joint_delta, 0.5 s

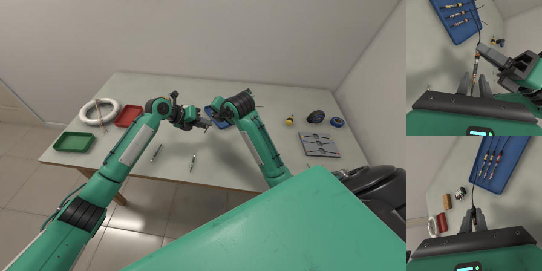R joints 12 21 -1 124 16 -91 -111, 585 -319 959, 68 -1 -73, -61 -55 -57, 11. L joints 47 -4 -53 78 71 -69 -159, 545 -255 959, -13 -79 -60, -52 -46 72, 24. Torso joints 678. Camera 124 -36 1464, 57 -28 -77, -44 -90 0

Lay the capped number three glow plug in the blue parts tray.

R539508493457475450523489 L507526514533514479512500
